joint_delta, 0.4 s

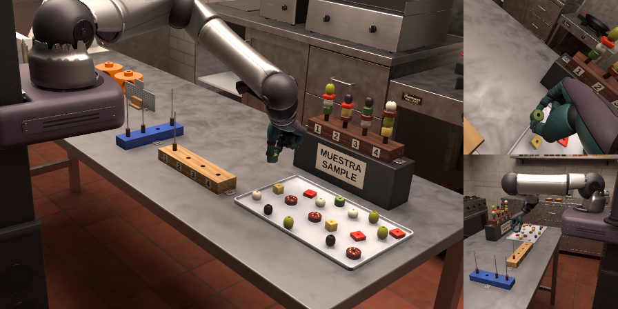R joints -20 90 -69 101 127 91 -107, 522 -106 87, -8 18 -98, 92 40 0, 9, tips 15 29 125, 15 61 125, 7 44 65, -9 41 58, -21 40 52. Torso joints 856. Base. Camera -319 -1090 657, 54 74 -41, 82 -57 5

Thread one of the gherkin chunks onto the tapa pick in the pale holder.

R288410502725526437562491t500511497i501490497m500501497r499501498l500501498 T499 B500500500
